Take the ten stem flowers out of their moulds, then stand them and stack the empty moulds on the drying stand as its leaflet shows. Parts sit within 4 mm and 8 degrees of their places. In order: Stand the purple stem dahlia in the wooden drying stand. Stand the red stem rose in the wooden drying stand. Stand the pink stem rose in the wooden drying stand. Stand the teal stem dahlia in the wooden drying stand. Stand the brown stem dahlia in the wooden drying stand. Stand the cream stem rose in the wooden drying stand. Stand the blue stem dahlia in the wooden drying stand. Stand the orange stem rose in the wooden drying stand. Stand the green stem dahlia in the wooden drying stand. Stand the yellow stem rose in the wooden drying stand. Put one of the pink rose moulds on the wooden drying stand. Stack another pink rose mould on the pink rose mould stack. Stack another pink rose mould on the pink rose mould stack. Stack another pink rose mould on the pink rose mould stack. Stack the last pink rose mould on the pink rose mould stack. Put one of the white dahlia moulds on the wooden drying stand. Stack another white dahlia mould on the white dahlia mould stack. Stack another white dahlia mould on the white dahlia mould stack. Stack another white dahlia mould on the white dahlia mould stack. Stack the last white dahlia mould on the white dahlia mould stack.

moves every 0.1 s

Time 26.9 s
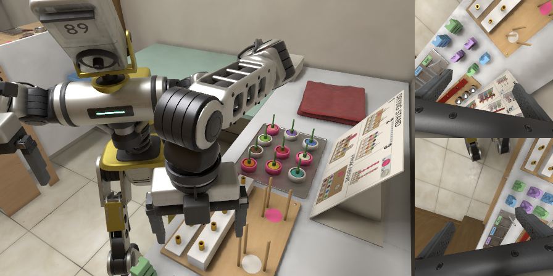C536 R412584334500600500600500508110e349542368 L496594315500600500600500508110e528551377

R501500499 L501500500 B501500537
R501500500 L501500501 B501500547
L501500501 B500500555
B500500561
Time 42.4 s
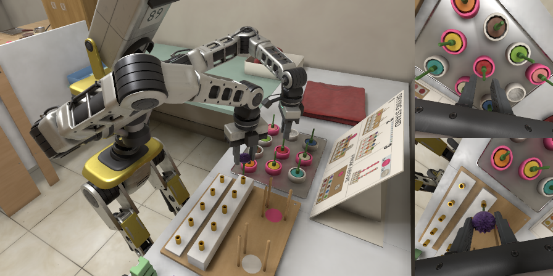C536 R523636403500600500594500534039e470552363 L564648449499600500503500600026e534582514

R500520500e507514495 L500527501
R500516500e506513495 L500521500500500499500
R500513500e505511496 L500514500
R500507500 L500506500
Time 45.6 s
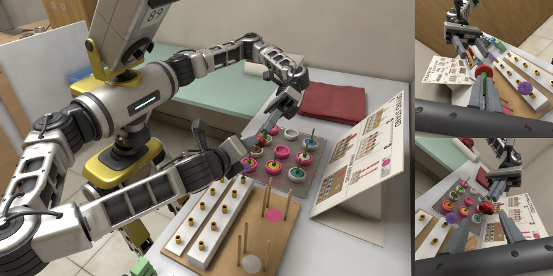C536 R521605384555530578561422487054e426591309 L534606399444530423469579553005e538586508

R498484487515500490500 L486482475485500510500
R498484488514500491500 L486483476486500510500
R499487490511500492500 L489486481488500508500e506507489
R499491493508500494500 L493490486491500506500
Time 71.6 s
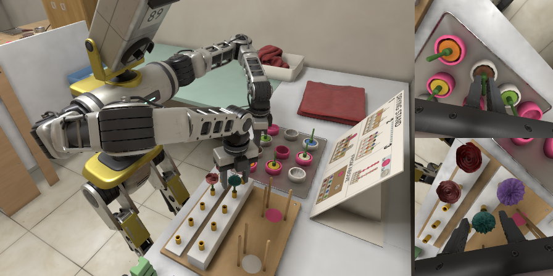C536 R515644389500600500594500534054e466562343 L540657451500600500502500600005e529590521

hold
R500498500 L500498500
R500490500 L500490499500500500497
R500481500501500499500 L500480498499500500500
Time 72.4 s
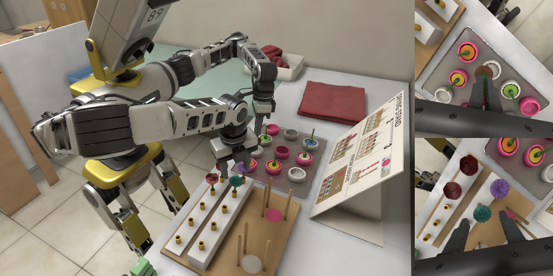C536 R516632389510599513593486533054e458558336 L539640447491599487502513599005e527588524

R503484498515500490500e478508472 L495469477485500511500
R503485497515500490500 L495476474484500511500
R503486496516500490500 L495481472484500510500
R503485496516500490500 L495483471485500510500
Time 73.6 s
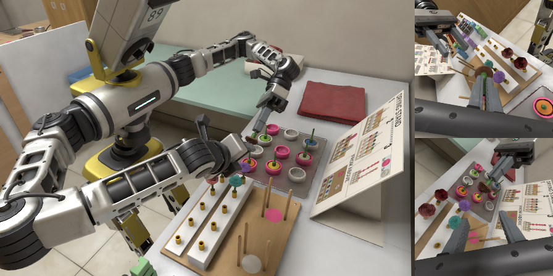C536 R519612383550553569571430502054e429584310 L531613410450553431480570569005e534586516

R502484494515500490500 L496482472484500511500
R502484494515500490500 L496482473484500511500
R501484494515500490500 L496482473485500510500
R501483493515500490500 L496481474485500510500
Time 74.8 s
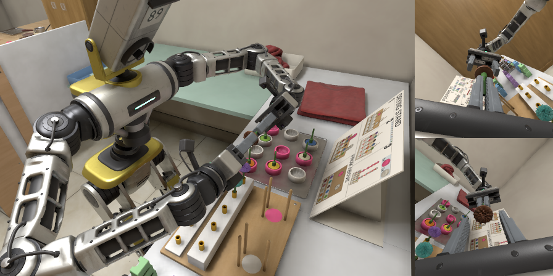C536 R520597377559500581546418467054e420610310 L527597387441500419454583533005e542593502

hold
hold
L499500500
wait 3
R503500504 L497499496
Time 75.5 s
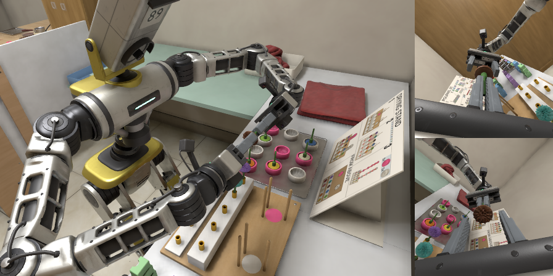C536 R520597377559500581546418467054e420610310 L527597387442500419454583533005e542593502

R505500508 L495499492
R506500508 L495500492
R504501505 L496501495
R502501503 L498500497
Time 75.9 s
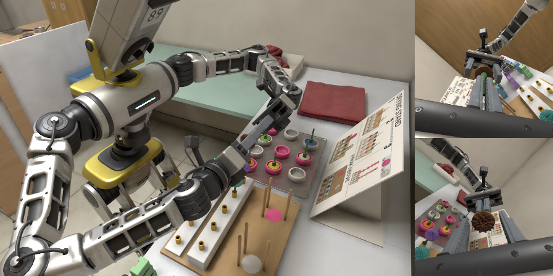C536 R522597380559500581546418467054e423610311 L525597384442500419454583533005e543593499

L499500499
hold
R500499500500500500481
hold
hold
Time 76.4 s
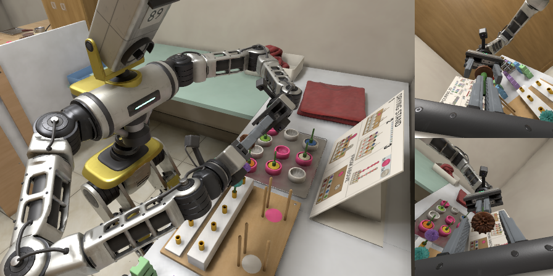C536 R522597380559500581546418467054e424610311 L525597384441500419455583533005e543593499

hold
hold
hold
R500500499500500500494
hold
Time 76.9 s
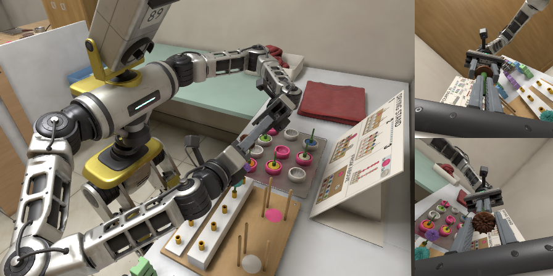C536 R522597381558500581546418467038e424610311 L525597384442500419454583533005e543593499

L500500500500500500521
hold
R500500500
hold
R499500499 L501500502
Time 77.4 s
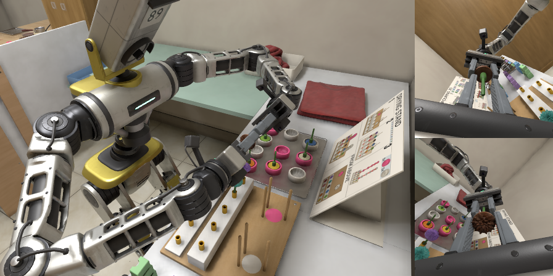C536 R522597380559500581546418467038e424610311 L525597384442500419454583533026e543593499

R494500492 L505500508
R489500486499500500500 L510501514501500500500
R489502489494499504500 L515505518505500497500
R493504495488499508500 L518510520509500493500
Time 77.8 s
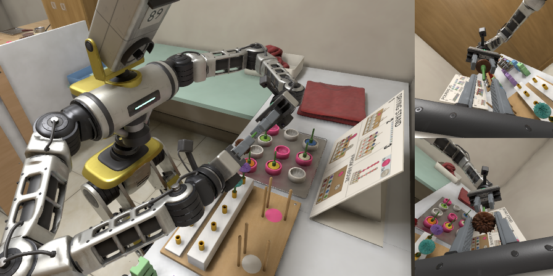C536 R519598376558505581548418470038e419608309 L529598389442504419456582536026e541593503

R496506499485500510500 L520514520513500491500
R496506501484500511500 L519516519515500491500e496486505
R496505501484500511500 L519516518515501490500e497485504
R496505501484500511500e506463501 L519516519514500490500
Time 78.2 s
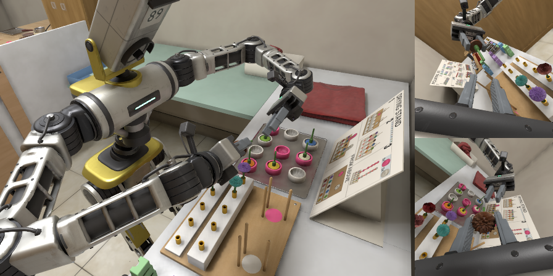C536 R517600376556529578560421487038e420593307 L537604396443525422466580550026e540587506

R496506501484500511500 L520516519515500490500
R495505501484500511500 L520515519515500490500
R495505500484500511500 L520516519515500490500
R495505500484500510500 L520515519515500490500
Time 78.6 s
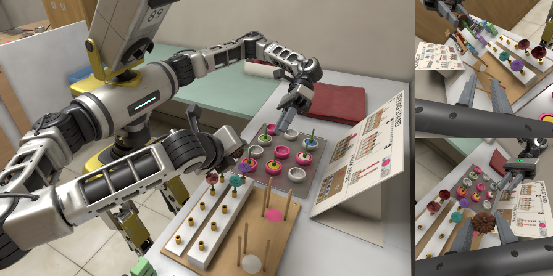C536 R515602376547559566575434506038e424579309 L547612406450553431480570569026e539583507

R495505500484500510500 L520515520515500490500
R495504500484500511500 L520515520515500490500
R495504500484500511500 L520515520515500490500
R495504500484500511500 L520514520514500490500
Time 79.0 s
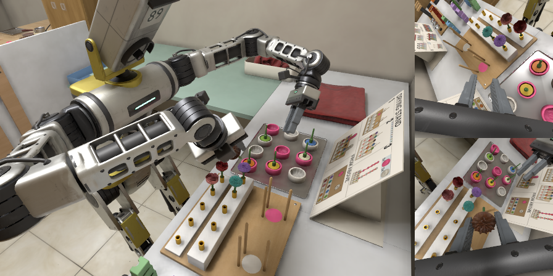C536 R513604376535580549584451521038e431568314 L556618414461574446490555583026e539581505

R495503499484500511500 L520514520514500490500
R494503499484500511500e516476518 L521514520515500490500
R494503499484500511500e516476520 L521514521515500490500e502491493
R495502499484500510500 L520514521515500490500
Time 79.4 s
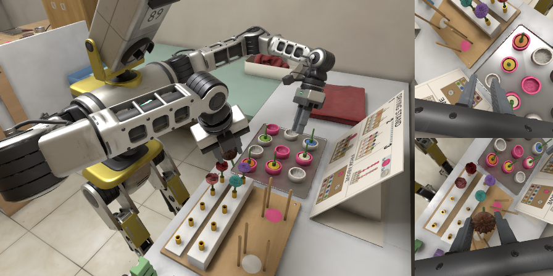C536 R510606376520594527591472530038e439558321 L566625423474589464497537593026e540578503

R494502499484500510500 L521513521515500490500
R494506498485500511500 L521513521515500490500
R495520498487500510500 L521512521515500490500
R496536499489500507500 L521514521514500490500
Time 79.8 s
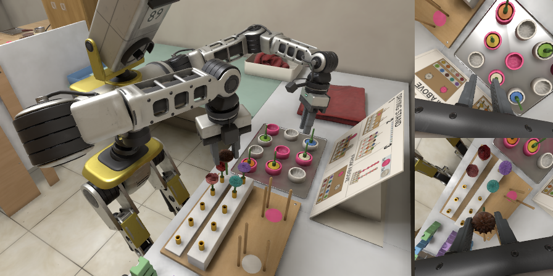C536 R508610375504600505594495533038e447553330 L575630433489598485501515599026e541576500

R498545500494500504500e515510505 L518522518512500491500
R499546500e511514500 L514529514510500493500
R499538500 L508527508506501496500
R500525500 L503520503
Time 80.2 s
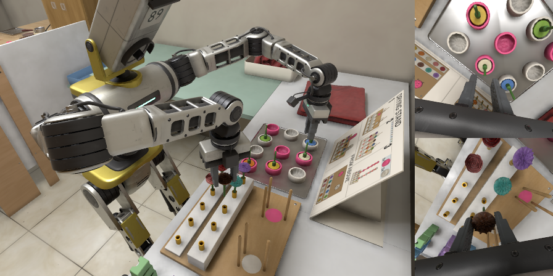C536 R507629375500600500594500534038e452558330 L582641438500600499503501600026e542578498

R500512501 L500511501501500500500
hold
R500500500
hold
R500501500 L500501500
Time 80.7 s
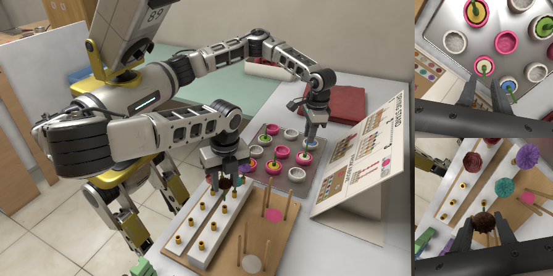C536 R507632375500600500594500534038e453560330 L582644439500600500503500600026e542579498

R501509500 L500508500e500498499
R501518500 L500516500
R500521500 L501523500
R500520500 L501527501
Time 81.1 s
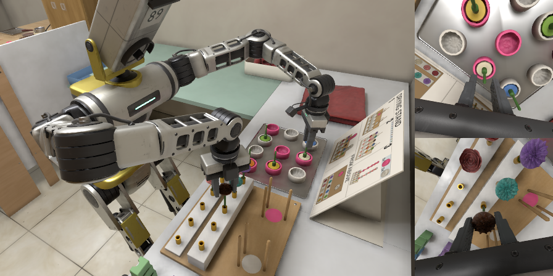C536 R507639375500600500594500534038e455563330 L582650439500600500503500600026e543580497

R500517500 L500522501
R500513500 L500515501
R500507500 L500507500
hold
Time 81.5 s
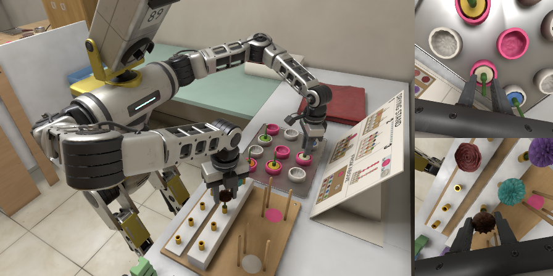C536 R507644375500600500594500534038e456566329 L582657439500600500503500600026e544582496

hold
R500500500500500500516 L500500500500500500480
hold
hold
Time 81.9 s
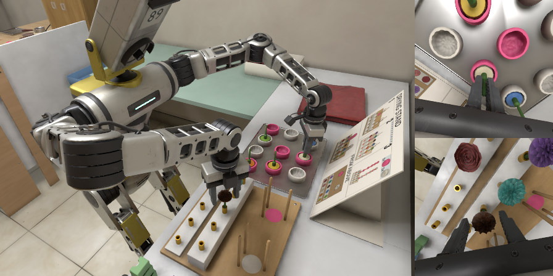C536 R507644375500600500594500534054e456566329 L582657439500600500503500600005e543582496

hold
R500495500 L500495500
R500486500 L500485500500500500497
R501478500503500498500 L497474497497500502500
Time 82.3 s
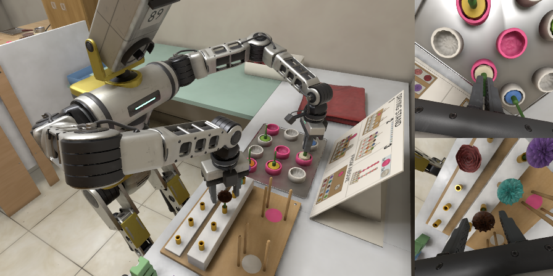C536 R507641375500600500594500534054e456564329 L582654439500600500503500600005e543581497

R502475501508500494500e483492489 L493464493492500505500
R503476502512500492500 L489460489488500508506
R504479503514500491500 L486461485486500510500
R505483503515500490500 L484467482485500510500
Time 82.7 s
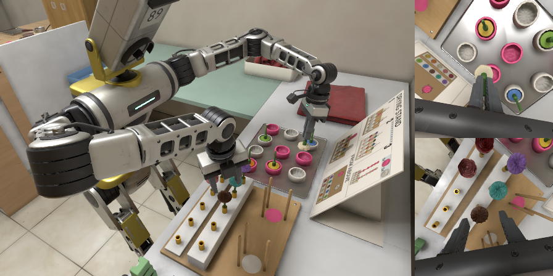C536 R509631376511598516593484532054e447563323 L577638435488598484502516599005e541579501

R506485502515500489500 L481473479485500510500
R506485502515500490500 L478478477484500511500
R506486502515500490500 L476482476484500511500e497501506
R507486502516500490500 L476484476485500511500
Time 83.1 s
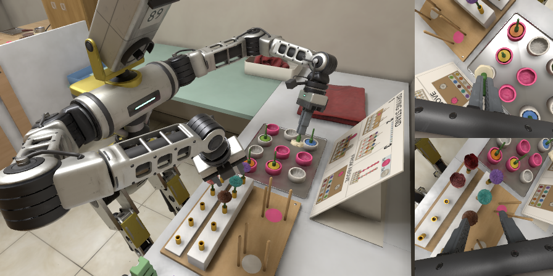C536 R511624377527589537589462526054e437570315 L568628425473589462497538592005e540580504

R506485502516500489500 L476483476485500510500
R506485501515500489500 L476483476485500510500
R506485501515500490500 L476483476485500511500
R506485501515500490500 L476483476484500511500
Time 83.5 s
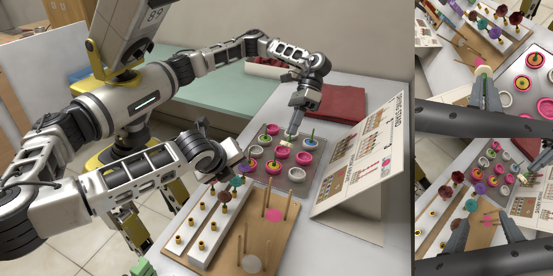C536 R514618378541572556581443515054e429578310 L557620415459572444489557582005e539582506

R506485501515500490500 L477483476484500510500
R505484501515500490500e488518495 L477483476485500510500
R505484500515500489500 L477482477485500511500
R505484500515500489500 L477482477484500511500e501504499
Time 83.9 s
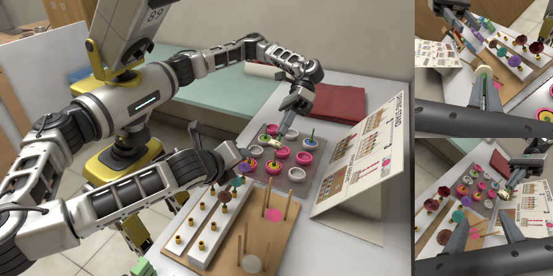C536 R516611378551550570570428500054e423587308 L546612404449550430478571567005e539585506

R505484500516500490500 L477482477484500510500
R505484499516500490500 L477482478485500510500
R505484499515500490500 L477481478485500510500
R505484500514500490500 L478482479485500510500
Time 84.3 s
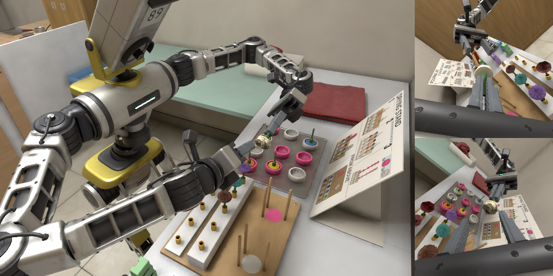C536 R519603377557524579557420483054e420599308 L535604395443524421466580549005e540588505

R504484500514499490500 L480483480486500510500
R503487500512500492500 L483486484488500508500
R502491499509500494500 L488490488491500506500
R501494500505500496500 L493494494495500504500
